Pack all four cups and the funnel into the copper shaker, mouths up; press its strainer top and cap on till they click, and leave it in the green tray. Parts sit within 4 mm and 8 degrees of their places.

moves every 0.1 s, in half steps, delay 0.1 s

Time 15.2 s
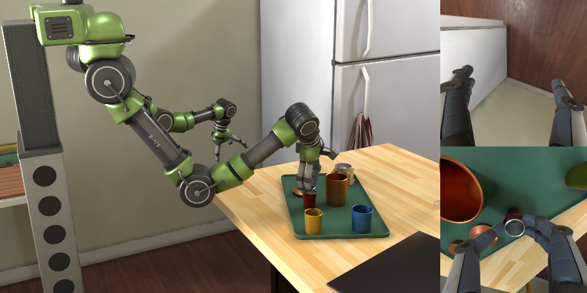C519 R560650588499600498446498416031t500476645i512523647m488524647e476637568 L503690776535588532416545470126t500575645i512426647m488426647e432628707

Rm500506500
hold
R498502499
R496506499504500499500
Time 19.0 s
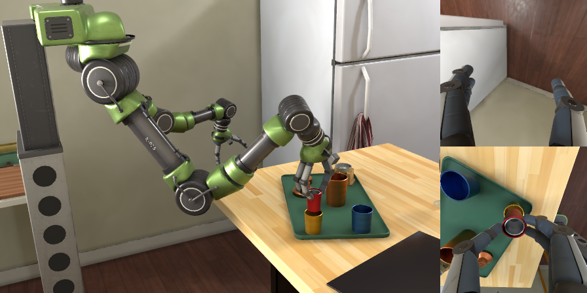C519 R556637551499600499415499447033t500474645i512524647m488525647e477636554 L503690776535588532416545470126t500575645i512426647m488426647e432628708

R496542501498498500500
R496550501
R496550499
R498542499500500500500t500508498i500493498m500493498
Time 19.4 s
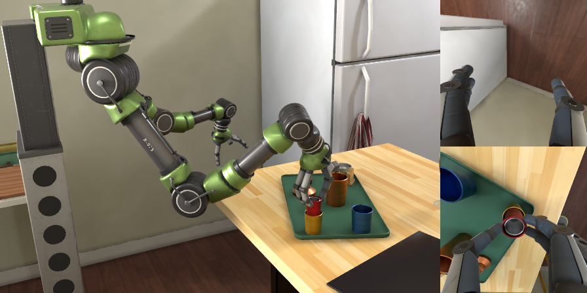C519 R556643551498600499416498446033t500474645i512524647m488525647e474638555 L503690776535588532416545470126t500575645i512426647m488426647e432628708

R498530499t500503499i500498499m500498499
R498520499t500499500i500501500m500501500
Rt500498500i500502500m500502500
Rt500497500i500503500m500503500
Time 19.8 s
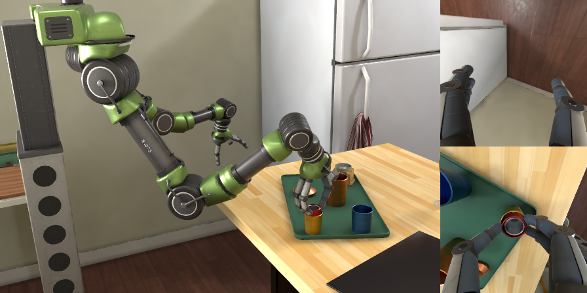C519 R556648551498600499416498446035t500473645i512525647m488526647e471640556 L503690776535588532416545470126t500575645i512426647m488426647e432628708

R498500500t500496500i500504500m500504500
Rt500492500i500509500m500508500
Ri500507500
hold
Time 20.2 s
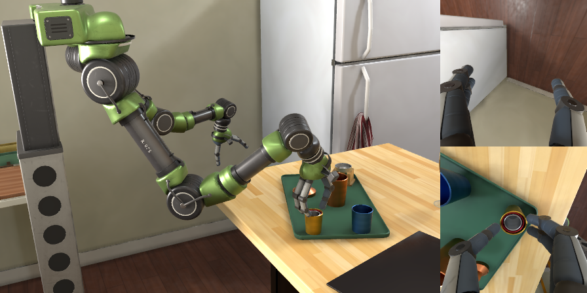C519 R556649551498600499416498446044t500469645i512530647m488530647e471640556 L503690776535588532416545470126t500575645i512426647m488426647e432628708

R498502500
R498506500501500498500
R498512500
R498514499
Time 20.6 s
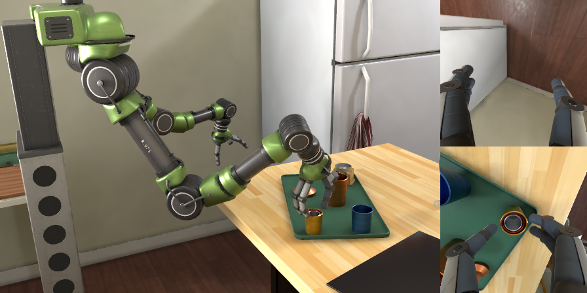C519 R556650551499600499416499446053t500464645i512534647m488535647e470640556 L503690776535588532416545470126t500575645i512426647m488426647e432628708

R498514499501500498500t500505500i500495500m500495500
R498512499
R498510500i500495500m500495500
Rt500505500i500495500m500495500
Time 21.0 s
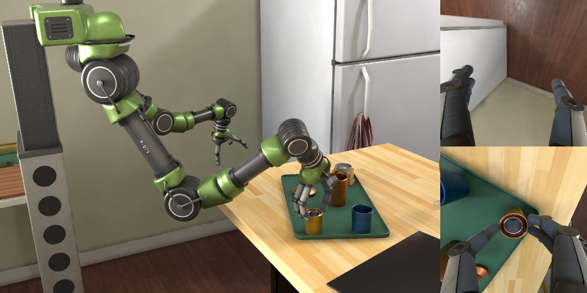C519 R556652551500600500416500446046t500468645i512531647m488531647e469641556 L503690776535588532416545470126t500575645i512426647m488426647e432628708

Ri500495500m500495500
Rt500500501i500499500m500499500
Rt500504499i500497499m500497499
Rt500508498i500494498m500494498
R498496499t500512497i500491498m500492498
R498482499
R502462500500498500500i500491498m500491498
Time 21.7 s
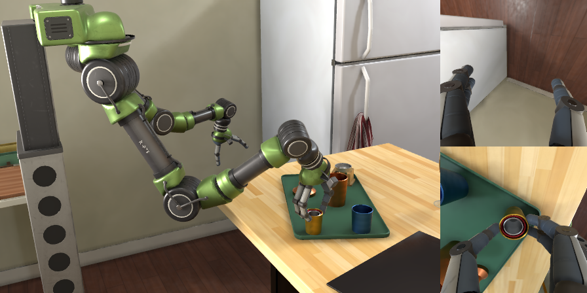C519 R556653551500600500416500446041t500470645i512528646m488528646e468641556 L503690776535588532416545470126t500575645i512426647m488426647e432628708

R515432500500490500500
R533410500500480500500
R562406499500472500500
R590416498500466500500
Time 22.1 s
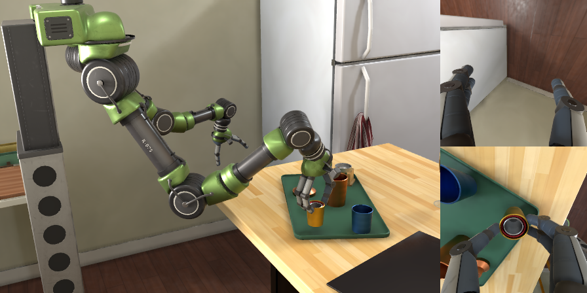C519 R558645551500600500418500443041t500470645i512528646m488528646e474638555 L503690776535588532416545470126t500575645i512426647m488426647e432628708

R611438497500466500500
R621458498500466500500
R613476498500470500500
R597490498500476500500
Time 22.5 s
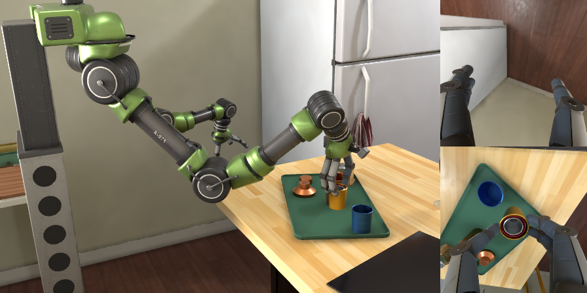C519 R574634551499600500430499428040t500470645i512528646m488528646e491624552 L503690776535588532416545470126t500575645i512426647m488426647e432628708

R568502499500484498500
R541508500
R519508501500496498500
R506504500
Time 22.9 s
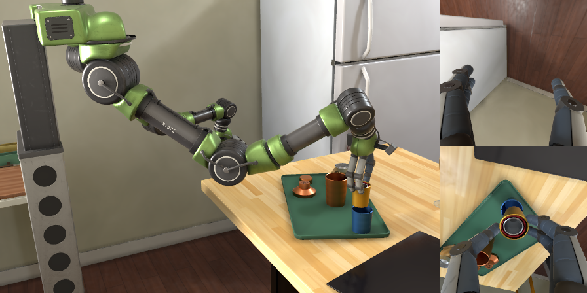C519 R588633551499600500438499421040t500470645i512528646m488528646e500613551 L503690776535588532416545470126t500575645i512426647m488426647e432628707

hold
hold
hold
hold
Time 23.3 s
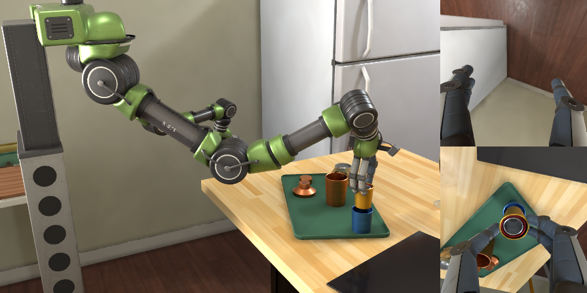C519 R589634551499600499439499421040t500470645i512528646m488528646e500613551 L503690776535588532416545470126t500575645i512426647m488426647e432628707

hold
R496510499
R496526499
R496544499
R498552499
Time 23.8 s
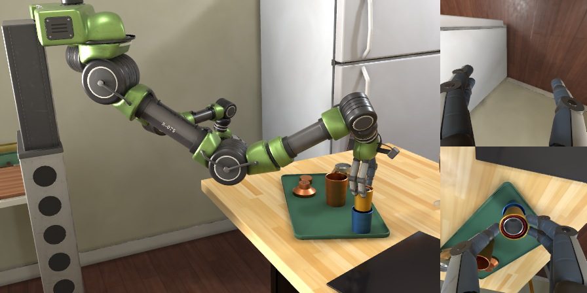C519 R589636550499600499439499421040t500470645i512528646m488528646e500613551 L503690776535588532416545470126t500575645i512426647m488426647e432628707

R498552499
R498546500t500508498i500493499m500494499
R496534501t500503500i500498500m500498500
R496520501t500499500i500501500m500501500
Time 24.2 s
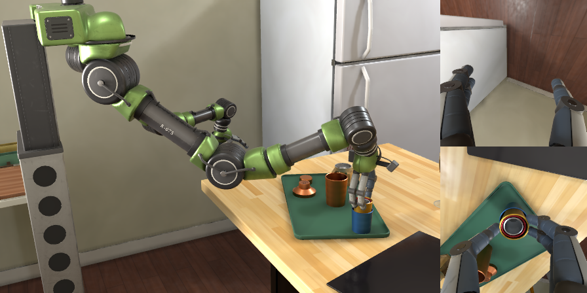C519 R589645550499600499439499421041t500470645i512528647m488528646e498616551 L503690776535588532416545470126t500575645i512426647m488426647e432628707

R496510501t500498500i500502500m500502500
Rt500497500i500503500m500503500
Rt500496500i500504500m500504500
Rt500492500i500508500m500508500
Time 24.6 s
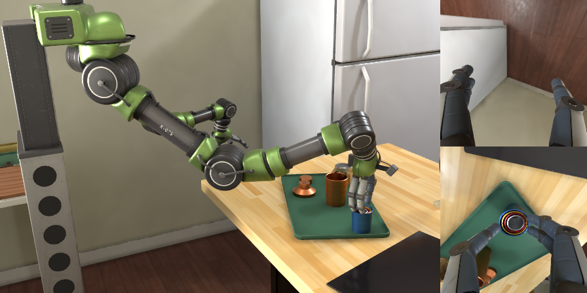C519 R589647550499600499439499421046t500468645i512531647m488531647e497617551 L503690776535588532416545470126t500575645i512426647m488426647e432628707

hold
hold
R496504501500500498500
R496508501501500498500
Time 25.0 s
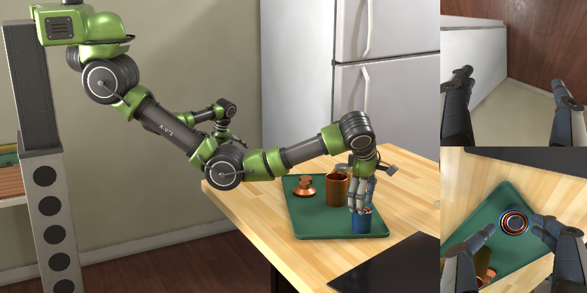C519 R589648550499600499439499421059t500461645i512537647m488537647e497617551 L503690776535588532416545470126t500575645i512426647m488426647e432628707

R496512501
R496514501t500504500i500496500m500496500
R498514500t500505500i500495500m500495500
R498512500t500505500i500495500m500495500
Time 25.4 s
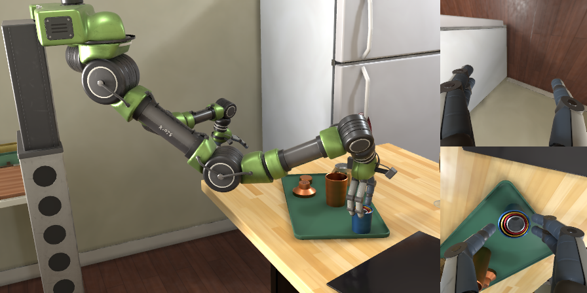C519 R589649551500600500439500421060t500461645i512538647m488538647e496618551 L503690776535588532416545470126t500575645i512426647m488426647e432628707

Rt500505500i500495500m500495500
Rt500505500i500495500m500495500
Rt500502500i500498500m500498500
Rt500506499i500496499m500496499
Rt500510497i500492498m500492498
Rt500511497i500491498m500491498
R498490500t500512497i500491498
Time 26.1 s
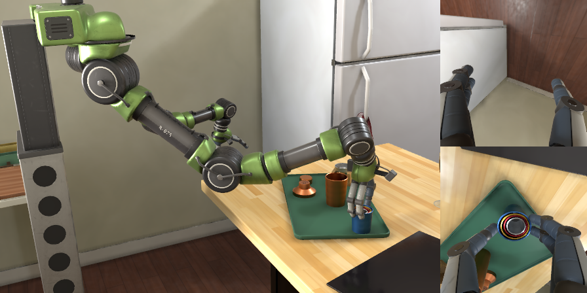C519 R589651551500600500439500421049t500467645i512533647m488533646e496619552 L503690776535588532416545470126t500575645i512426647m488426647e432628707

R496472501t500511498
R496444507
R493412520
R490392542
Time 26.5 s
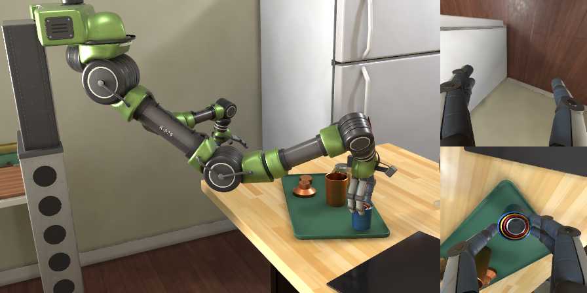C519 R589648551500600500439500421049t500467645i512533646m488533646e496618552 L503690776535588532416545470126t500575645i512426647m488426647e432628707

R484388568
R480402594
R475422615
R474444628
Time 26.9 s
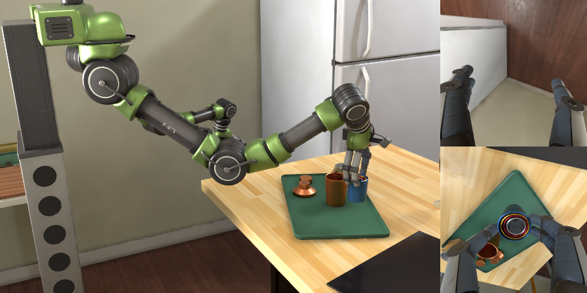C519 R587630562500600500439500421049t500467645i512532646m488533646e499615555 L503690776535588532416545470126t500575645i512426647m488426647e432628707

R472464635498500500500
R472478629
R475490614
R479500590
